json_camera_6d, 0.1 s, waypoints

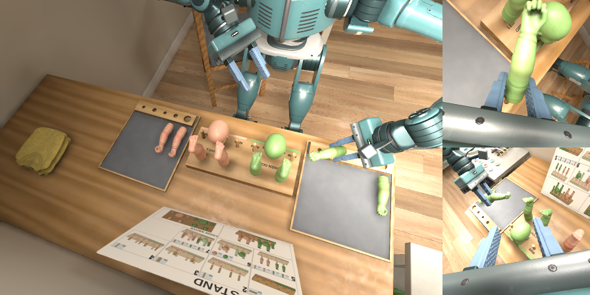R 80 -160 541, 53 82 22, -80 57 -18, 50. L 317 11 625, -39 23 89, -21 -96 16, 28. Base. Camera 755, -8 -44 -90
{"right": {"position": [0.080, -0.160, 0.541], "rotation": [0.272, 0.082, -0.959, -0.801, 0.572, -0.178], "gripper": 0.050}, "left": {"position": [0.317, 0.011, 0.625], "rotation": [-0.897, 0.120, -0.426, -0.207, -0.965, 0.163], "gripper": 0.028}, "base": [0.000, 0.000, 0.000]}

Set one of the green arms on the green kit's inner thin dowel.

{"right": {"position": [0.086, -0.165, 0.529], "rotation": [0.283, 0.032, -0.958, -0.775, 0.596, -0.209], "gripper": 0.049}, "left": {"position": [0.296, 0.000, 0.618], "rotation": [-0.902, -0.030, -0.430, -0.042, -0.987, 0.157], "gripper": 0.000}, "base": [0.000, 0.000, 0.000]}
